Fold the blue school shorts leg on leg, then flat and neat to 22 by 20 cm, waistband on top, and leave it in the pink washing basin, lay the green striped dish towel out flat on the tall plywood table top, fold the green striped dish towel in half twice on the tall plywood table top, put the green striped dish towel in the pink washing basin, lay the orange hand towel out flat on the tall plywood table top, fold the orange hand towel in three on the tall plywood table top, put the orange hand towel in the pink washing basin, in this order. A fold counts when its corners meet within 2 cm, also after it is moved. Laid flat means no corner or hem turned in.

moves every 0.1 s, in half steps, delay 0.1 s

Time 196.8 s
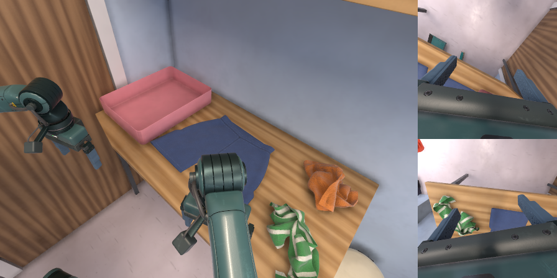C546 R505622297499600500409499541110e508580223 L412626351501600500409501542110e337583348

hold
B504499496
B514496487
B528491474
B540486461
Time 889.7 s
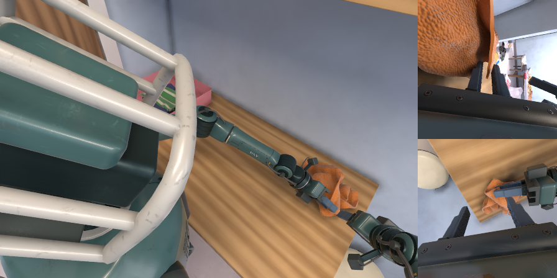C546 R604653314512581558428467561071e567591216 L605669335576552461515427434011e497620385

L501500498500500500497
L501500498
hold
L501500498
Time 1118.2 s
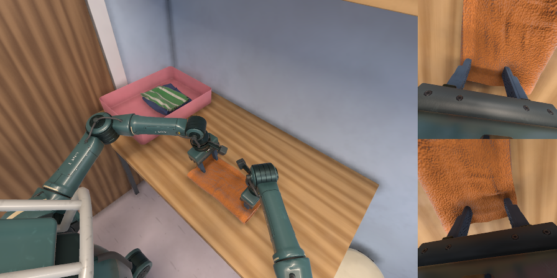C546 R542675346507597522569479570061e541624259 L505673382522597507431521430060e418626382

B485500500
B469500500
B454500500
B446500500
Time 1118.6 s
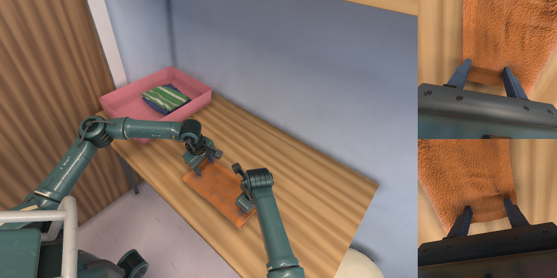C546 R535675338507597522569480570061e533624251 L497673374522597507431521430060e410626374

B444500500
B448500500
B458500500
B472500500
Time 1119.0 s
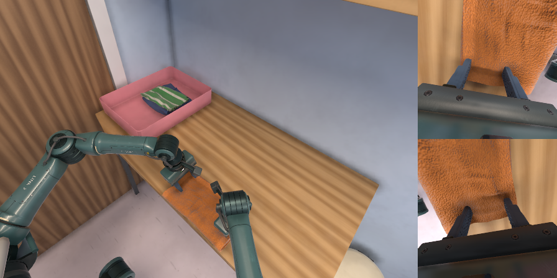C546 R519675322507597522569479570061e517624235 L481673358522597508431521430060e394626359

B488500500
R502508501
hold
hold
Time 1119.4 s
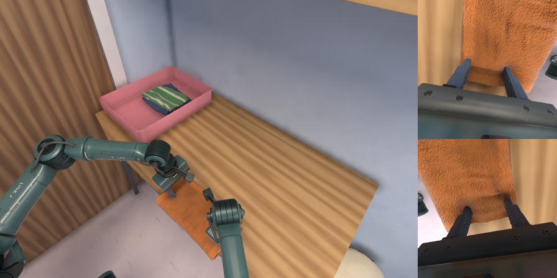C546 R517675320507597522569480570062e515624233 L479673356522597507431520430061e392626356

R502508501501500498500
hold
hold
hold
R500494500500500500500 L500494500500500500500
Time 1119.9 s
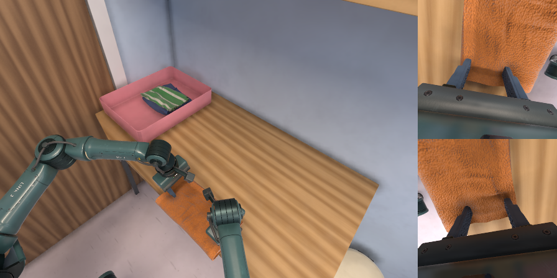C546 R517675320507597522569479570062e515624233 L479673356522597507431520430060e392626357

R500486500 L500484500
R497478498505500496500 L498476499505500496500
R494470494511498493500 L494472494510500492500
R491466488518498490500 L487468490515500486500
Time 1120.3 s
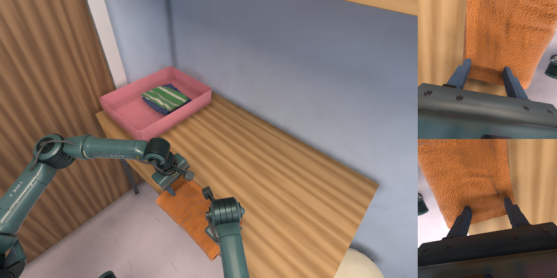C546 R516671320509596525568476569062e515622231 L478669356524597510432524431060e391623356

R487470483523498486500 L483470485520498482503
R480474479526498483500 L477474479523498481500
R476476474527498481503 L475478476523500481500
R473482472526496483500 L472482474524500479500
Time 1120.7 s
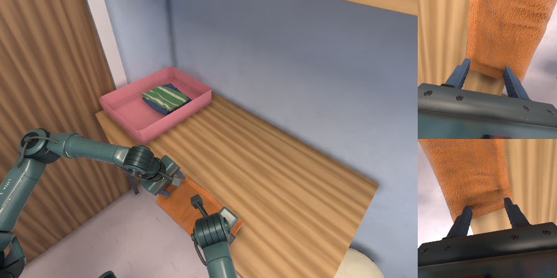C546 R512665315520589542563456564064e518620219 L474663351537590525437544436063e381619358

R471490471526496483500 L470488473523498481500
R470496468524498484500 L470496468520500482500
R468502467521500485500 L467502466519500484503
R465508465516500484500e500500465 L463508464516500484500e475490499
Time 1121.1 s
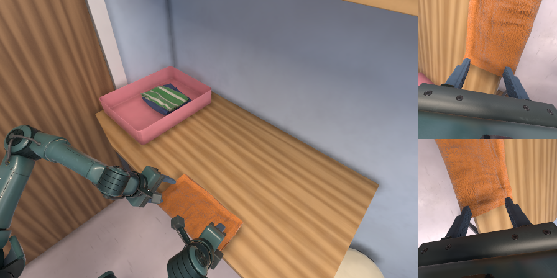C546 R506664309529577557555438556065e519621208 L467662345548578539445562444064e374617358

R464512462516500484503e500500469 L463510461516500484504
R469516465516500484500 L467514466516500484500
R476520474516500484500 L476518474516500484500
R487524487515500486500 L488526486515500486500
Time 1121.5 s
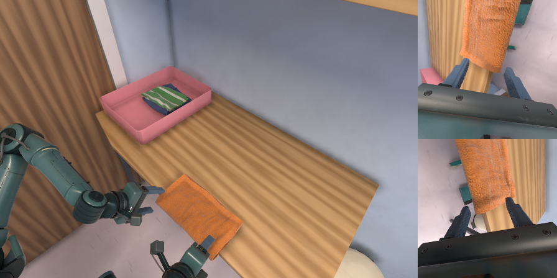C546 R499667302538565566547425547068e519623203 L460665338557567548453574452068e371617358

R496530495513500487500 L494530494514500488500
R502538501512500488500 L500538500512500488500
R501540503512500488503 L502540501511500490503
R501534503510500492500 L502536501508500491500
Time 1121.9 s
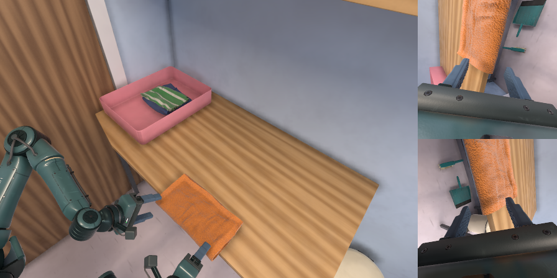C546 R499674301543555571539417540069e521629205 L460672338563556554460582460070e374621360

R501524503506500494500 L500526500506500494500
R500512500 L500514500
hold
R500500500
